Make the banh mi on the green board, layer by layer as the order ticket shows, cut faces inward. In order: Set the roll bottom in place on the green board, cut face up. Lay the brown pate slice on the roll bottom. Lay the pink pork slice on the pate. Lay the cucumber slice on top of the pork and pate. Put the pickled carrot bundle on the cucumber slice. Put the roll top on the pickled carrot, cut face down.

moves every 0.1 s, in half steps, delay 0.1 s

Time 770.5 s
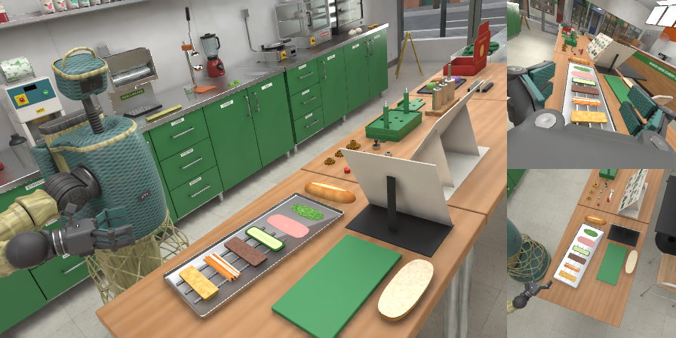C526 R397618445588516545546495411112e228633431

hold
R501496503
R501492503e500492500
R500484500e500484500
R500476500e500476500
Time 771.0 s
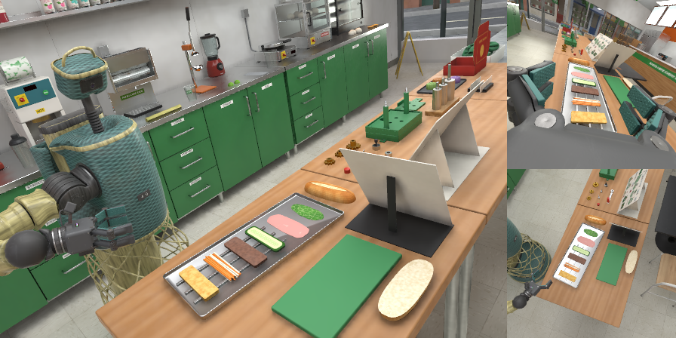C526 R397616445588516545546495411112e228631431

R501470503e500470500
R501462503e500462500
R501454503e500456500
R501450503e500454500
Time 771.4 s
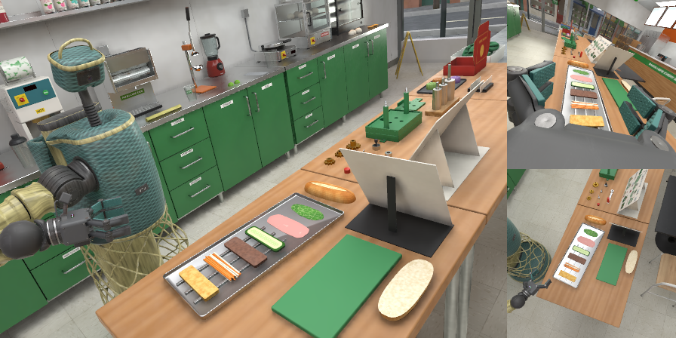C526 R397606445588516545546495411112e228623431

R502448501e501454498
R500454500e500458500
R500456500e500458500
R501458503e500458500
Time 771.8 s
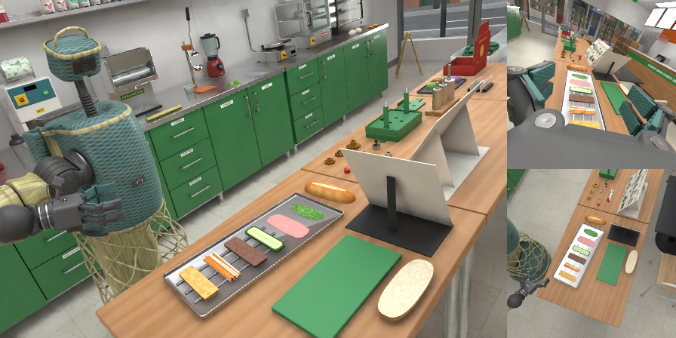C526 R397597445588516545546495411112e228613431

R501458503e500458500
R501458503e500458500
R500456500e500458500
R500460500e500460500
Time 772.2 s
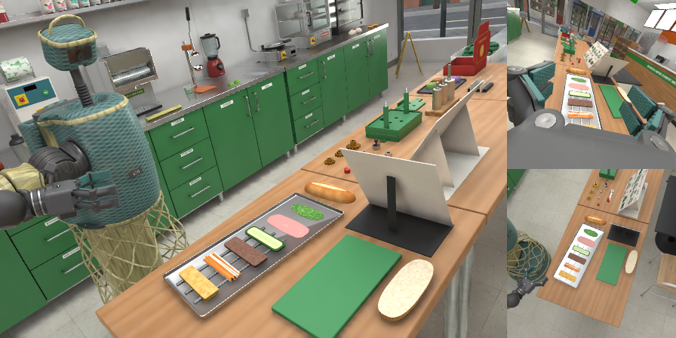C526 R397588445588516545546495411112e228604431

R501458503e500458500
R501458503e500458500
R501458503e500458500
R502456501e500458500
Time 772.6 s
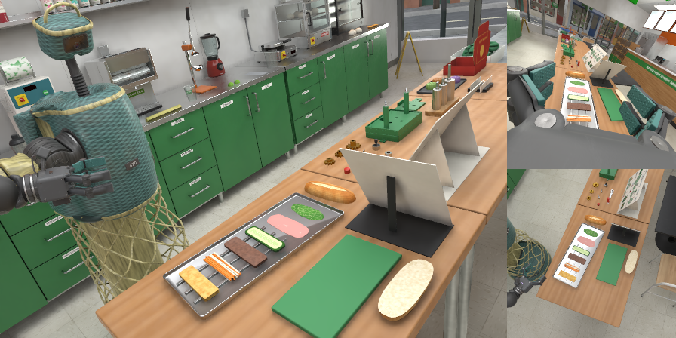C526 R397579445588516545546495411112e228595431

R502460501e500460500
R501464503e500464500
R499464502e500464500
R499460502e500462500
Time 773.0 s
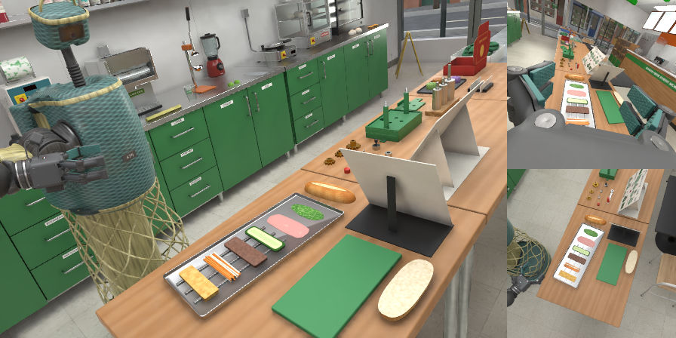C526 R397570445588516545546495411112e228586431

R502456501e500458500
R502460501e500460500
R501460503e500460500
R501460503e500460500
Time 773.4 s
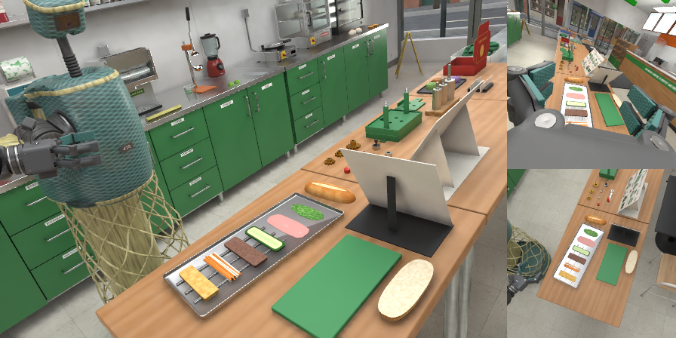C526 R397561445588516545546495411112e228577431

R501460503e500460500
R501462503e500462500
R500460500e500462500
R500460500e500462500
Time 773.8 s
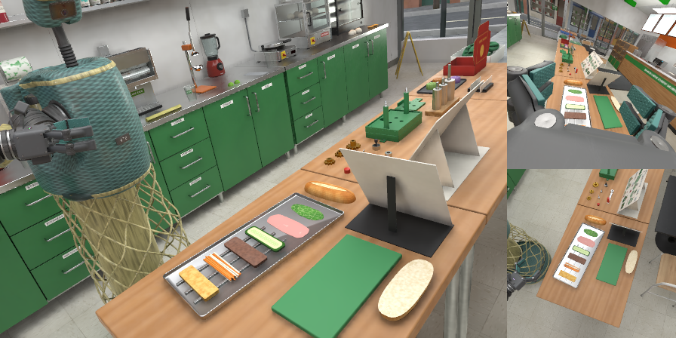C526 R397552445588516545546495411112e228568431

R501462503e500462500
R501462503e500460500
R501460503e500458500
R501462503e500460500
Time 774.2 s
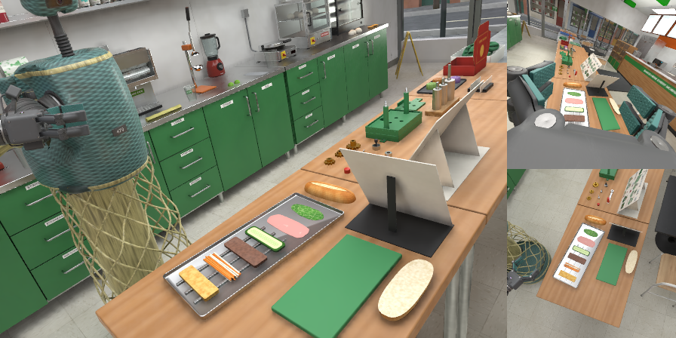C526 R397544445588516545546495411112e228560431

R501470503e500464500
R502478501e500474500
R500484500e500484500
hold
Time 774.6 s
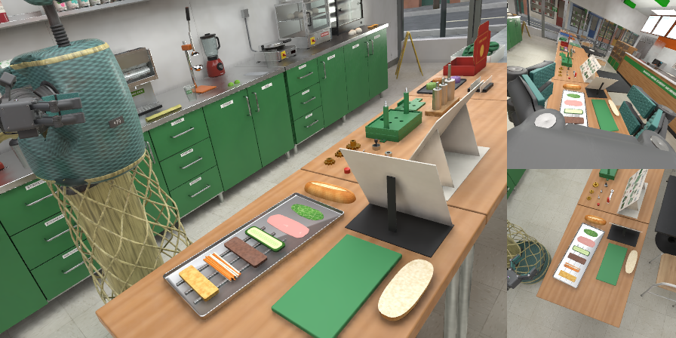C526 R397539445588516545546495411112e228554431

hold
R501498503
hold
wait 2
B506500505
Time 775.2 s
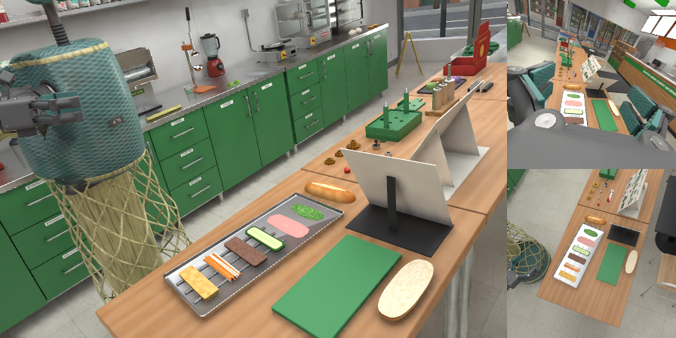C526 R397538445588516545546495411112e228553431

B519500514
B534501525
R518506495 B545501534
B552502538
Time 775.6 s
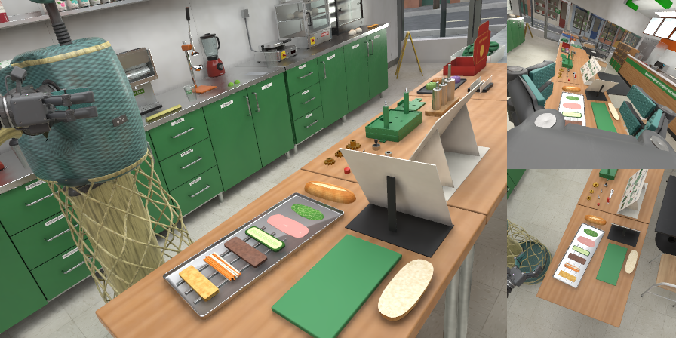C526 R413538444585516550551495414112e252553418

B555502541
B551502538
B543501531
B531501522
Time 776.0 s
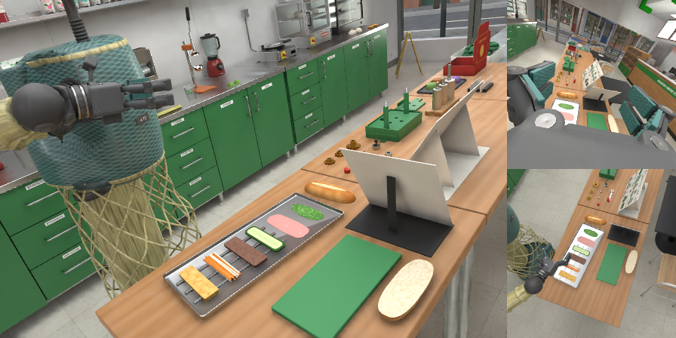C526 R455539443578516560562495421112e291552399

B516500512
R487494505
hold
hold
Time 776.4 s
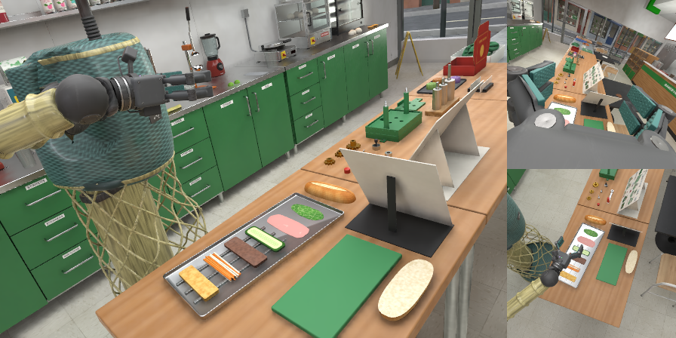C526 R460538446577516562563495423112e298553397

hold
R508502502
hold
hold
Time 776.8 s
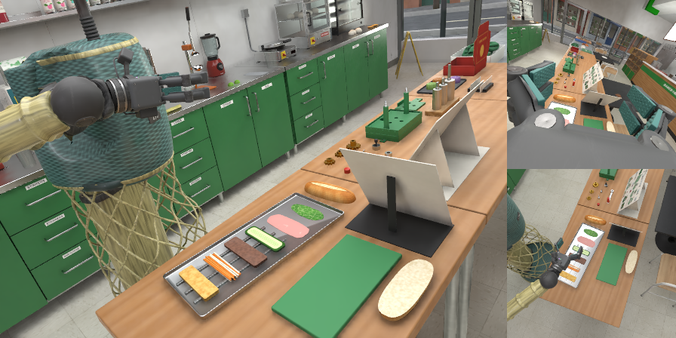C526 R460539444577516562563495423112e298553397

hold
hold
R518508504499504502500
R535518515500508504500
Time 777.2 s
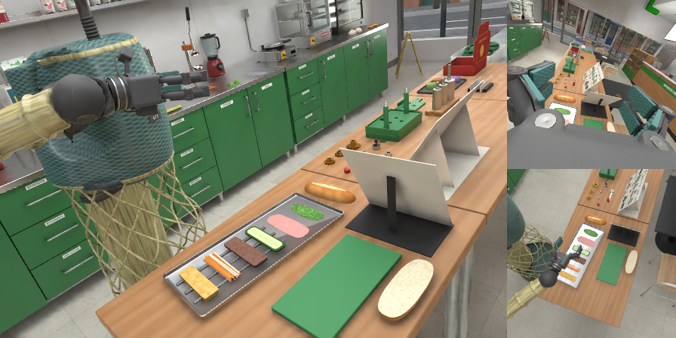C526 R462539445578517561562495422112e299552397

R558526527498510508500e547434489
R576534536497514512500e562410490
R589540540498518514500
R591538541496520514500
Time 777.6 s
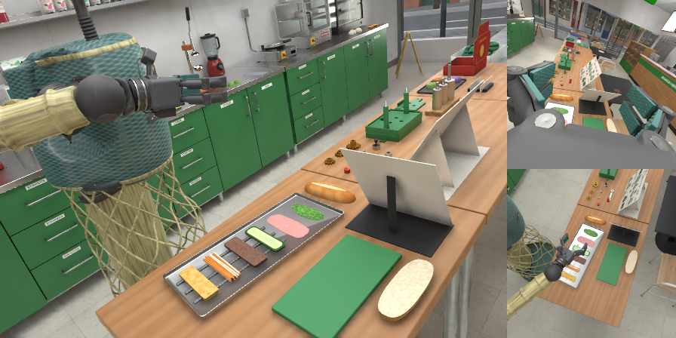C526 R474545450581522554556499417112e313532394

R586538539496520514500
R577536534497518512500
R573534528497518512500
R569534522498520513500
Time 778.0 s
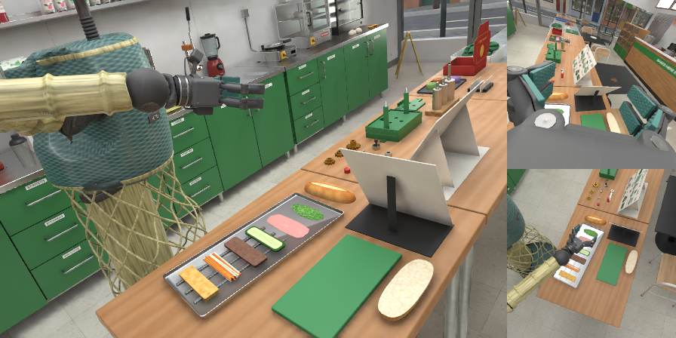C526 R493554458585531543544502410112e334506398

R569534522498520513500
R574534526496518514500e618394563
R578534532496520514500e624406570
R581538534497522516500e631418578
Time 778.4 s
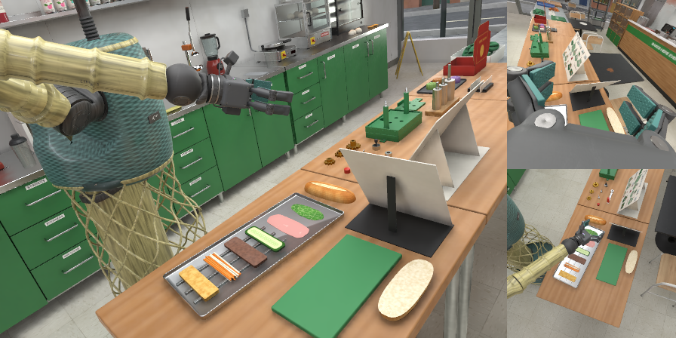C526 R509561463586540530531504405112e360484411

R587540532497522516500e635430584
R589542531495524515500e637444589
R590540534495524515500e629458592
R589540536497522516500e625470595
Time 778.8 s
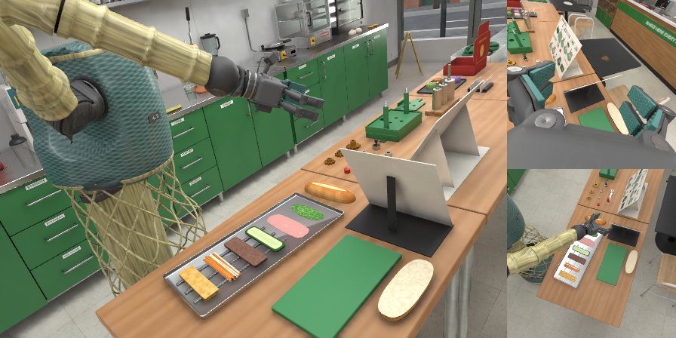C526 R528571471585551515514505401112e390472429

R587540535497522516500e620482597
R589538536496522514500e615492599
R590540534496522514500e609500601
R590538534496520514500e604510598
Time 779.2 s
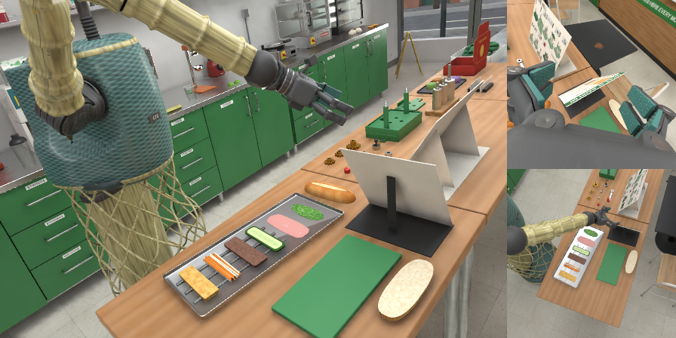C526 R548580478579561501498504400112e415471450

R587538535496520514500e598520593
R576534532497516512500e582520592
R563526526498512508500e566514593
R543514516500510504500
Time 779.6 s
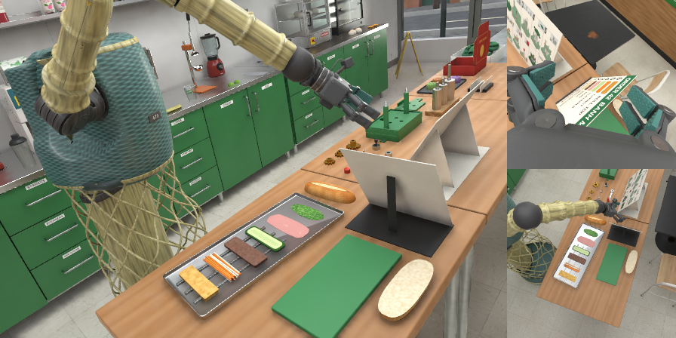C526 R566589486572568489485501401112e434474471

R526508510499506502500
R512502503
R503500499
hold
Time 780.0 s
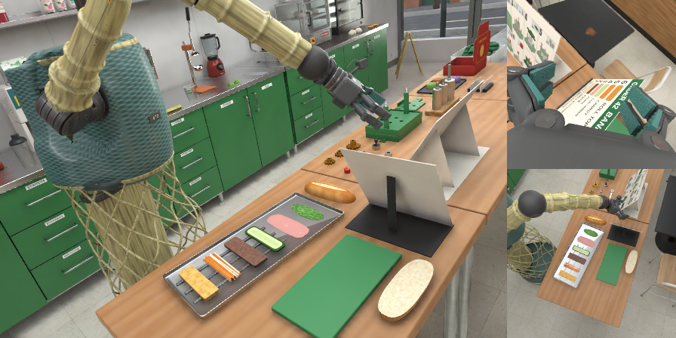C526 R571591488571569487481500402112e437475477

hold
hold
hold
R491496482500496500476
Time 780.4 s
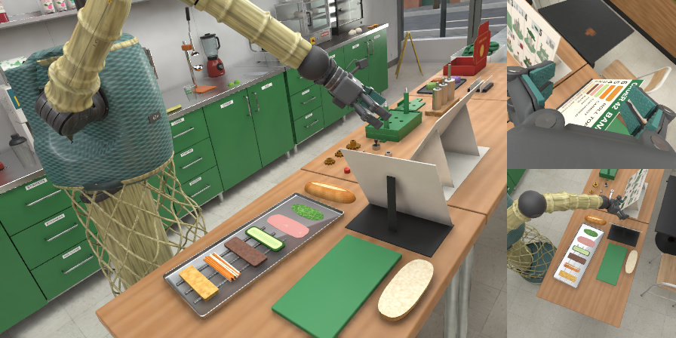C526 R571591488571569487481500402112e437475476

R480492462500492500500
R472492438501486498500
R469496421501482498500
R472504409503478499500
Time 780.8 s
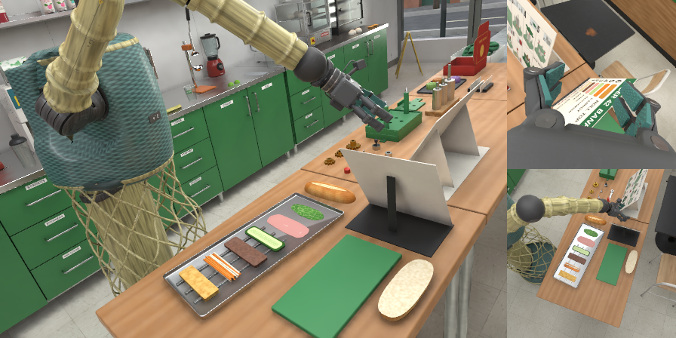C526 R566589477572569492489500401088e430475464

R478514407504476497500
R481526409502476496500
R482538407500476496500
R486548414502474496500
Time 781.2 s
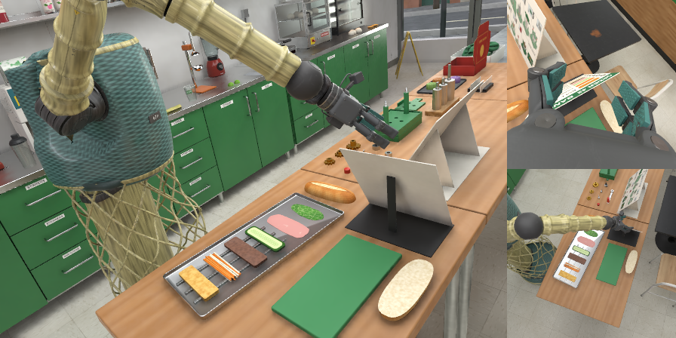C526 R562593457574567506507501400088e424481448

R487560421501474498500
R489566430501474498500
R491572436502474496500e501578438
R491578436500474496500
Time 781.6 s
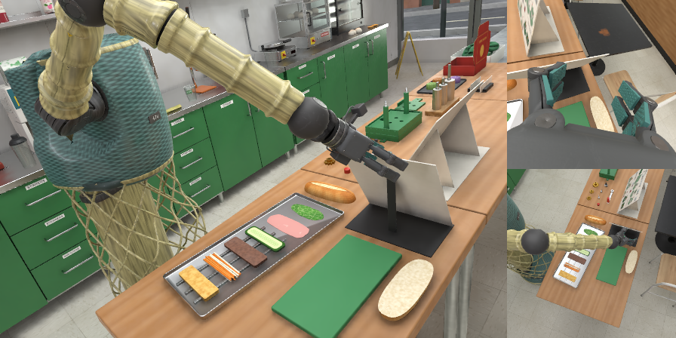C526 R559607440572566522528502404088e424495436

R490582438502474496500
R493584446502474496500
R496584452500474496500
R498588457500476496500
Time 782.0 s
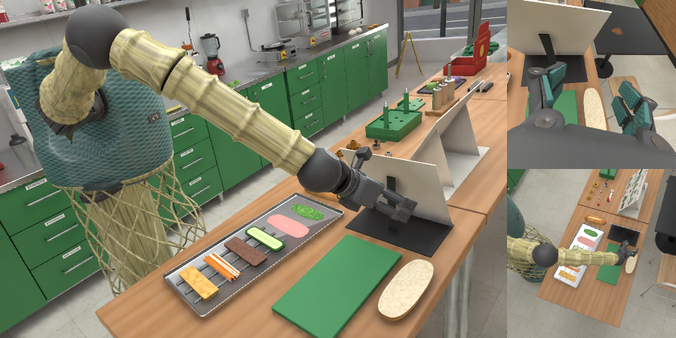C526 R557625426568563537547502412088e428515428

R499590460502478496500
R504594464502478496500
R510594474500478496500
R513586486499480497500
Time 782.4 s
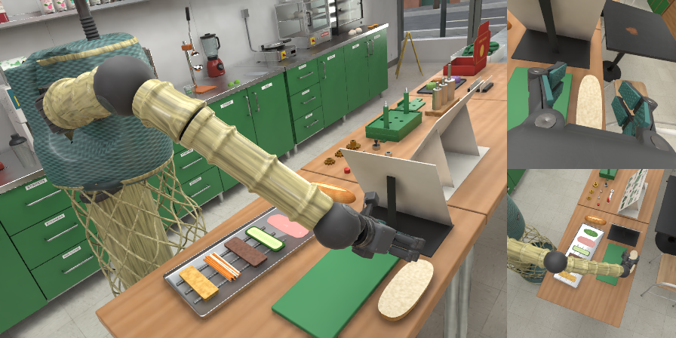C526 R557646418561561550562501422088e434541427

R512574493501486498500
R509552495501492498500
R503532495499496497500
R500514496
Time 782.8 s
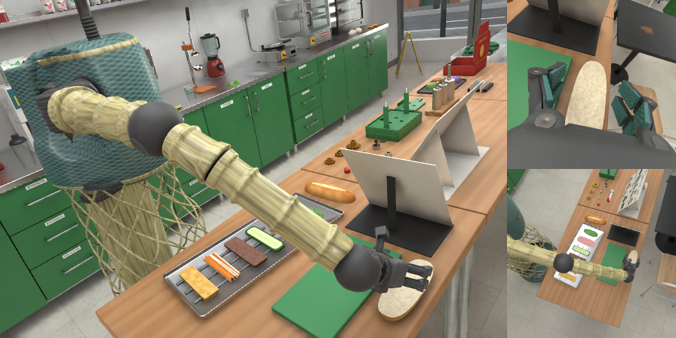C526 R560661416556560556570501429088e439559430

hold
hold
hold
hold
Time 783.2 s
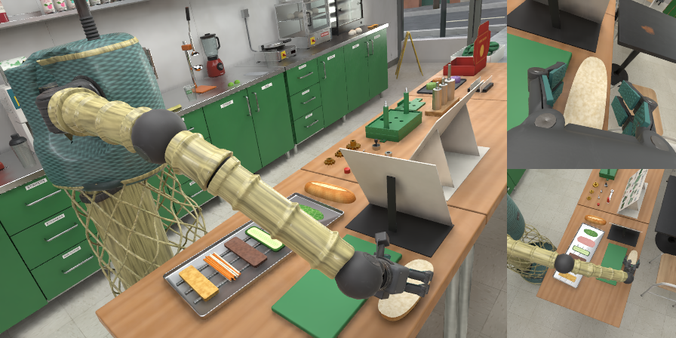C526 R560662415557560556570500429088e439560430

hold
R502500501
R505504503
R506508505
R506508505
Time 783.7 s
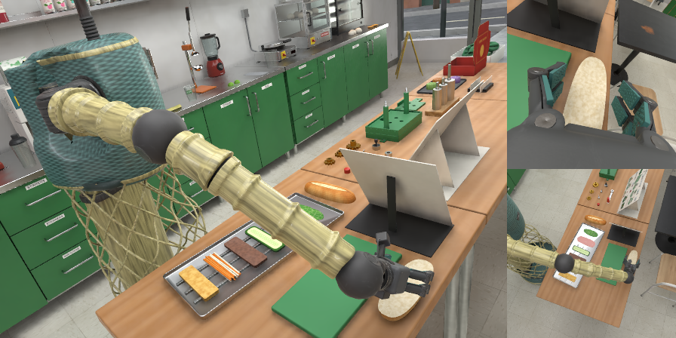C526 R561663415557560556570500429088e439562431

R507508503
R507508503
R506508505
R505508503
